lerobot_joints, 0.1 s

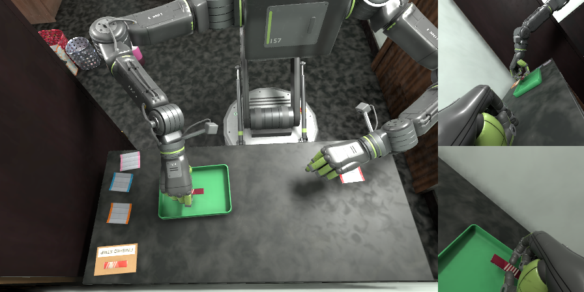R joints 108 66 -111 105 66 -49 47, 551 -312 821, 12 2 -99, 99 7 12, 5, tips 18 31 106, 19 57 108, 6 44 70, -10 41 62, -22 40 56. L joints 63 46 -68 103 115 -30 -44, 491 18 823, 17 -57 -80, -24 77 -60, 0, tips 21 -44 80, 18 -48 125, 6 -43 74, -10 -40 67, -22 -39 60. Torso joints 237. Base. Camera 754 -172 1512, -45 -8 -89, 0 100 -9
{"right_j1.pos": 108.1, "right_j2.pos": 65.8, "right_j3.pos": -111.4, "right_j4.pos": 105.3, "right_j5.pos": 65.9, "right_j6.pos": -48.8, "right_j7.pos": 47.1, "right_grip.pos": 5, "right_thumb_x.pos": 17.6, "right_thumb_y.pos": 30.6, "right_thumb_z.pos": 106.0, "right_index_x.pos": 18.7, "right_index_y.pos": 57.1, "right_index_z.pos": 107.8, "right_middle_x.pos": 6.3, "right_middle_y.pos": 43.8, "right_middle_z.pos": 69.7, "right_ring_x.pos": -9.8, "right_ring_y.pos": 40.9, "right_ring_z.pos": 61.6, "right_little_x.pos": -21.6, "right_little_y.pos": 40.0, "right_little_z.pos": 56.0, "left_j1.pos": 62.9, "left_j2.pos": 45.9, "left_j3.pos": -68.1, "left_j4.pos": 102.7, "left_j5.pos": 114.7, "left_j6.pos": -29.8, "left_j7.pos": -44.2, "left_grip.pos": 0, "left_thumb_x.pos": 21.1, "left_thumb_y.pos": -43.9, "left_thumb_z.pos": 80.3, "left_index_x.pos": 17.5, "left_index_y.pos": -48.0, "left_index_z.pos": 124.6, "left_middle_x.pos": 5.9, "left_middle_y.pos": -43.5, "left_middle_z.pos": 74.2, "left_ring_x.pos": -9.9, "left_ring_y.pos": -40.0, "left_ring_z.pos": 66.5, "left_little_x.pos": -22.4, "left_little_y.pos": -38.5, "left_little_z.pos": 59.8, "t1.pos": 237.4, "forward.pos": 0.0, "left.pos": 0.0, "turn_left.pos": 0.0}

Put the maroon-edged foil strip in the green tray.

{"right_j1.pos": 105.8, "right_j2.pos": 67.9, "right_j3.pos": -111.3, "right_j4.pos": 100.2, "right_j5.pos": 68.1, "right_j6.pos": -43.9, "right_j7.pos": 40.0, "right_grip.pos": 3, "right_thumb_x.pos": 17.4, "right_thumb_y.pos": 31.7, "right_thumb_z.pos": 105.5, "right_index_x.pos": 19.0, "right_index_y.pos": 55.3, "right_index_z.pos": 106.7, "right_middle_x.pos": 6.3, "right_middle_y.pos": 43.8, "right_middle_z.pos": 69.3, "right_ring_x.pos": -9.8, "right_ring_y.pos": 40.8, "right_ring_z.pos": 61.0, "right_little_x.pos": -20.8, "right_little_y.pos": 40.1, "right_little_z.pos": 55.4, "left_j1.pos": 62.9, "left_j2.pos": 45.8, "left_j3.pos": -67.8, "left_j4.pos": 102.0, "left_j5.pos": 114.8, "left_j6.pos": -30.0, "left_j7.pos": -44.4, "left_grip.pos": 0, "left_thumb_x.pos": 21.0, "left_thumb_y.pos": -44.5, "left_thumb_z.pos": 80.2, "left_index_x.pos": 17.6, "left_index_y.pos": -47.6, "left_index_z.pos": 124.8, "left_middle_x.pos": 5.9, "left_middle_y.pos": -43.5, "left_middle_z.pos": 74.1, "left_ring_x.pos": -9.9, "left_ring_y.pos": -40.0, "left_ring_z.pos": 66.4, "left_little_x.pos": -22.4, "left_little_y.pos": -38.6, "left_little_z.pos": 59.7, "t1.pos": 237.4, "forward.pos": 0.0, "left.pos": -0.1, "turn_left.pos": 0.0}
